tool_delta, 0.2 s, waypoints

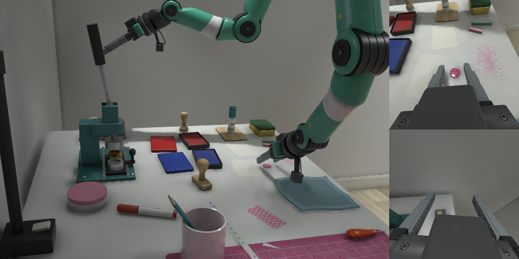R -272 209 1225, -84 54 -4, -4 0 100, 80. L 236 465 1010, -21 61 76, 96 0 27, 40. Base. Camera 491, 2 35 93, 100 -5 0

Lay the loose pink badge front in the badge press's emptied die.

R500500500 L492501506501500499500 B500500500
